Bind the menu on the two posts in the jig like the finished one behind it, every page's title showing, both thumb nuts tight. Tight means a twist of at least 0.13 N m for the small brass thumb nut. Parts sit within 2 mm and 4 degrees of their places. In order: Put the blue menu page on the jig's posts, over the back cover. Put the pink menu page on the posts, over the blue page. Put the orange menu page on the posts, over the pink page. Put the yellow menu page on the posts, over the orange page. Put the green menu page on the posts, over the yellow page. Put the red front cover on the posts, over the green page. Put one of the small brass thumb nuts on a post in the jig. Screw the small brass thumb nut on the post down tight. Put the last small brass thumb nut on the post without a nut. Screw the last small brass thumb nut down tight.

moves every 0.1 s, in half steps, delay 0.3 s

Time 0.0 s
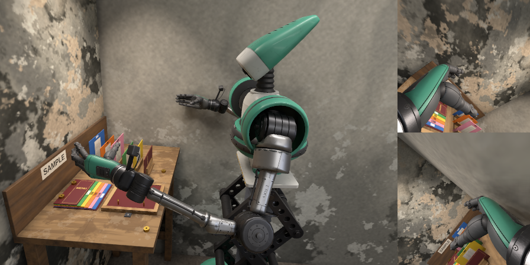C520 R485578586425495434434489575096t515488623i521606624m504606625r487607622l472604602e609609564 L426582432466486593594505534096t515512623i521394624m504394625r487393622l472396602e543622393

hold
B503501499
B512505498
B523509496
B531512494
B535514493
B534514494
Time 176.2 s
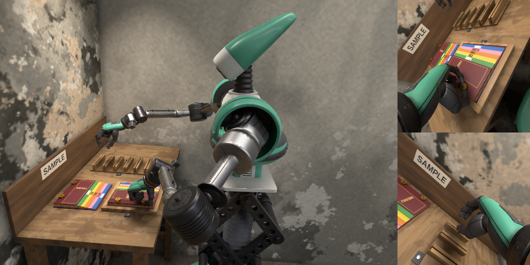C520 R396623528466594495407466487021t515529625i524565625m506565625r490540566l479539560e503594584 L455652457500600500577500436006t517468606i521438608m507456566r490460558l478460553e500585363

hold
hold
L499504503499524498500r500499499
L499504503497550499500
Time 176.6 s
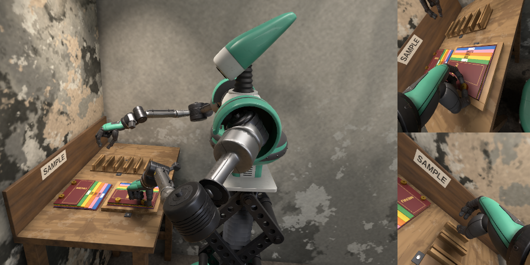C520 R396623528466594495407466487021t515529625i524565625m506565625r490540566l479539560e503593584 L454652457499600500573501432006t518468606i520438608m507455563r490458556l478458551e500584362

L499504503497560499500
L501504502499556498500
L501504502500536500500
hold
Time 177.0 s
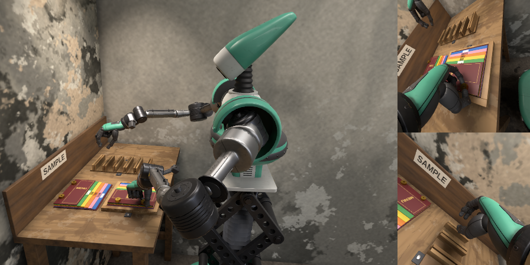C520 R396623528466594495407466487021t515529625i524565625m506565625r490540566l479539560e503593584 L454652457500600500550500414007t519468606i520438608m507455563r490457556l478458551e498580362

hold
hold
L503504503499526498500
L503504503497552499500
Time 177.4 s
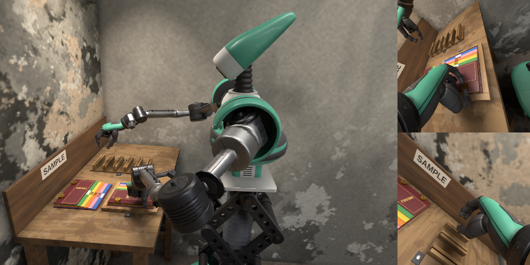C520 R396623528466594495407466487021t515529625i524565625m506565625r490540566l479539560e503593584 L454651457499600501536501407007t521468606i520438608m507455563r490457556l478458551e497579363

L503504503497560499500
L503504503499558498500
L503504503499538498500
hold
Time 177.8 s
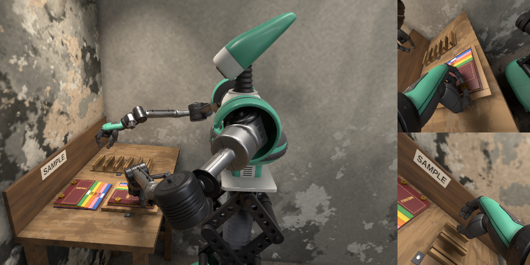C520 R395623528466594495407466487021t515529625i524565625m506565625r490540566l479539560e503593584 L454651458499600500508500400007t521468606i520438608m507455563r490457556l478458551e493578365

hold
L504504501
L504504501499506498500
L504504501497526499500
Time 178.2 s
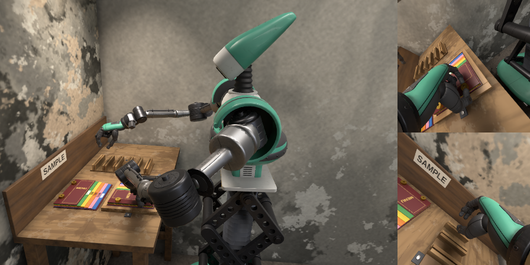C520 R396623528466594495407466487021t515529625i524565625m506565625r490540566l479539560e503593584 L454652458499600501492501400007t522468606i520439608m507455563r490457556l478458551e491579367

L505504503497548499500
L505504503497560499500
L505504503499558498500e466506537
L504502501499538498500
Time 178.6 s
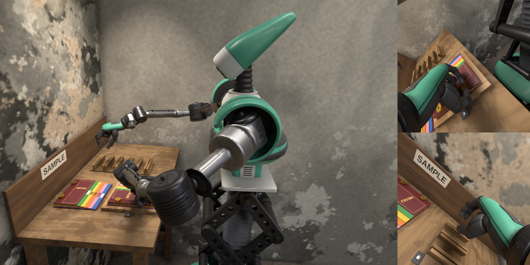C520 R396623528466594495407466487021t515529625i524565625m506565625r490540566l479539560e503593584 L454652458499600500474500403006t522468606i520439608m507455563r490457556l478458551e489580370

hold
Lt497482491
hold
L504502499497506499500
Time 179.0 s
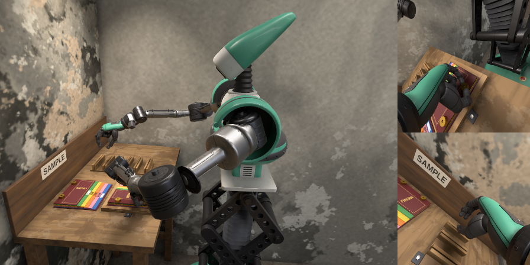C520 R395623528466594495407466487021t515529625i524565625m506565625r490540566l479539560e503593584 L454652458500600501449501414006t523468606i520439608m507455563r490457556l478458551e484581374

L504504501497532499500
L504504501498556501500
L504502501498542501500
L504502499497518499500
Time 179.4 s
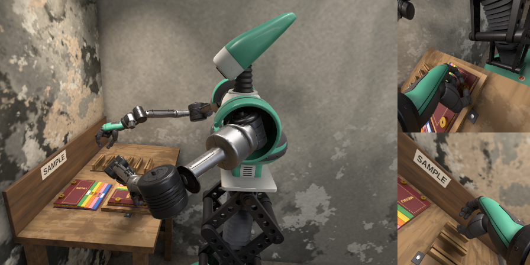C520 R396623528466594495407466487021t515529625i524565625m506565625r490540566l479539560e503593584 L454652458500600501441500419006t522468606i520439608m507455563r490457556l478458551e483581376

hold
hold
L504504499499532498500t496483490i502517489
L504502501499558498500e470498544
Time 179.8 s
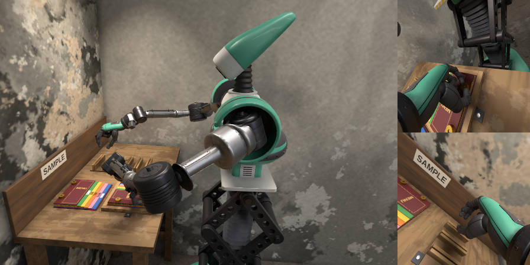C520 R395623528466594495407466487021t515529625i524565625m506565625r490540566l479539560e503593584 L454652459500600500427500431006t523468606i519439608m507455563r490457556l478458551e480582380

L504502501498544501500
L502502499498518501500
L502502499
hold
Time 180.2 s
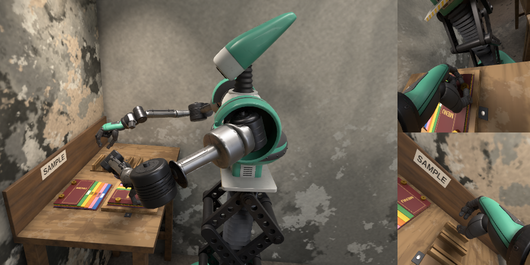C520 R395623528466594495407466487021t515529625i524565625m506565625r490540566l479539560e503594584 L455652459500600501412500452006t523468606i518439608m507455563r490457556l478458551e476581386

L502502499499508498500
L502502499497532499500t495483490
L503502501498556501500
L503502501498544501500
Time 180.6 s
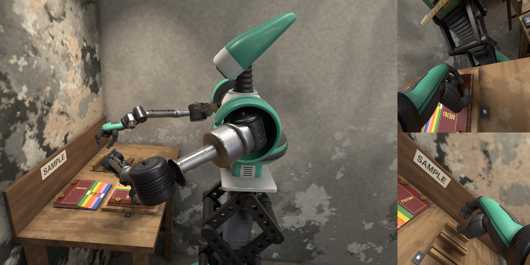C520 R396623528466594495407466487021t515529625i524565625m506565625r490540566l479539560e503594584 L455652459500600501411500455006t523468606i518439608m507455563r490457556l478458551e476581386

hold
hold
L502502499500500500500t495487494i503514492
L502502499500496500500t498495498i501505498
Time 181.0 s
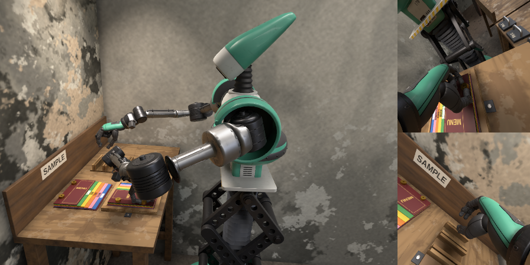C520 R395623528466594495407466487021t515529625i524565625m506565625r490540566l479539560e503594584 L455652459500600500402500480006t523468606i518439608m507455563r490457556l478458551e473582392

L501502497497492499500t500501500i500499500
L501502497497490499500
L502500499500488500500t500502501i499498500
L502496499500486500500t500503501i499498500
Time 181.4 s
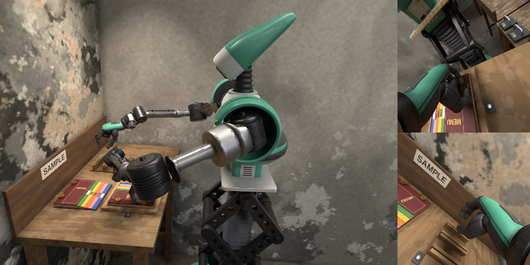C520 R395623528466594495407466487021t515529625i524565625m506565625r490540566l479539560e503594584 L455652459500600500403500476007t523468606i518438608m507455563r490457556l478458551e473582391

L501490497500486500500t499506501i499494500m500500502r500501502l500501501
L499482498500484500500t496511499i499489499m500501506r500503503
L499470498500484500500t495510500i499488499m500502507r500501505l500501504e504482482
L499462496500484500500t495507500m500501507r500501504l501501503
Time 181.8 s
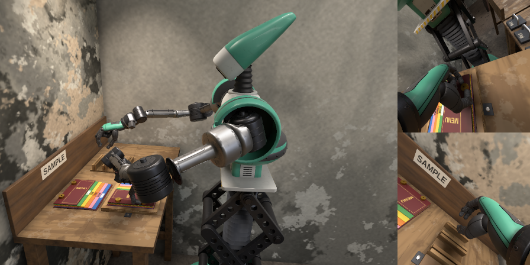C520 R395623528466594495407466487021t515529625i524565625m506565625r490540566l479539560e503594584 L455651458500600500406500466013t523472607i517435608m507455563r490458556l478459551e475582389

L491456486501484497500t497503500m500500505l501501506
L484456471504480494500r500499504
L478458459506474494500m500500502r500500504l500501504
L474460447508470491500r500500503l500500502
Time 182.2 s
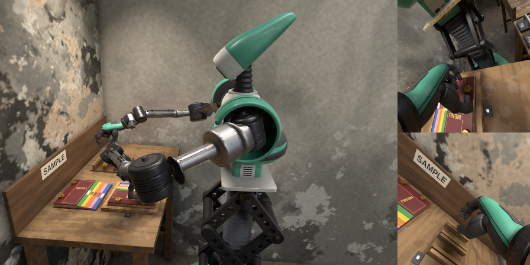C520 R395623528466594495407466487021t515529625i524565625m506565625r490540566l479539560e503593584 L454643457501600500411501455028t517483607i516423607m507457572r490460561l478460555e476578384

L471462444508468491500
L471464444508466491500r500500501
L471464444508466491500e530482463
L472466446506468492500
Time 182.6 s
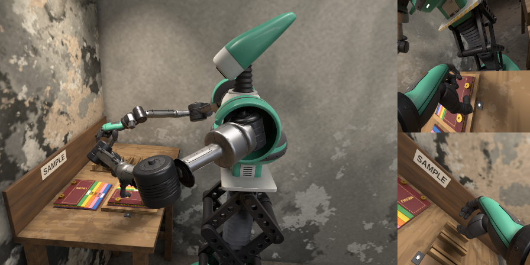C520 R395623528466594495407466487021t515529625i524565625m506565625r490540566l479539560e503593584 L449634447506600506423508437028t517483607i516423607m507457574r490460565l478461559e482575375

L477470457504474492500
L486480469504482494500
L492490484503490497500
hold
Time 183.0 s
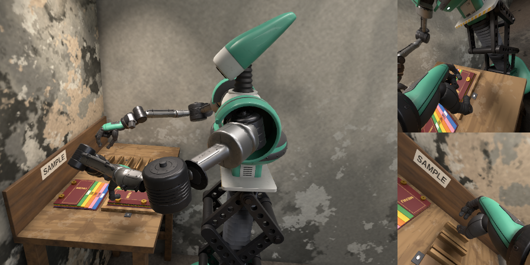C520 R395623528466594495407466487021t515529625i524565625m506565625r490540566l479539560e503593584 L443627436509599513440516422028t517483607i516423607m507457574r490460566l478461559e488572368

hold
hold
hold
hold
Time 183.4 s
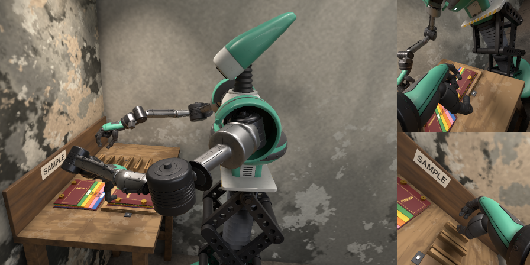C520 R395623528466594495407466487021t515529625i524565625m506565625r490540566l479539560e503593584 L442626434510598515444518419028t517483607i516423607m507457574r490460566l478461559e489572367

hold
hold
hold
hold
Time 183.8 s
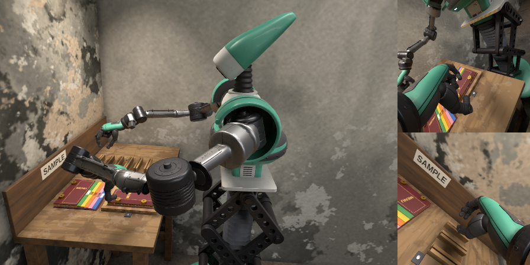C520 R395623528466594495407466487021t515529625i524565625m506565625r490540566l479539560e503593584 L442626434510598514444518419028t517483607i516423607m507457574r490460566l478461559e489572367

hold
hold
hold
hold
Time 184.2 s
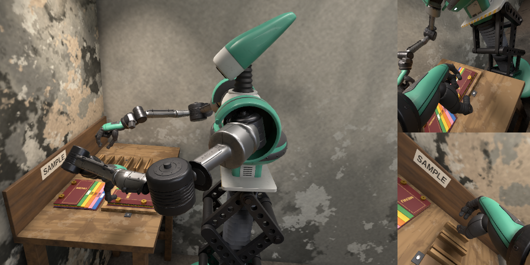C520 R395623528466594495407466487021t515529625i524565625m506565625r490540566l479539560e503593584 L442626434510598514444518419028t517483607i516423607m507457574r490460566l478461559e489572367

done
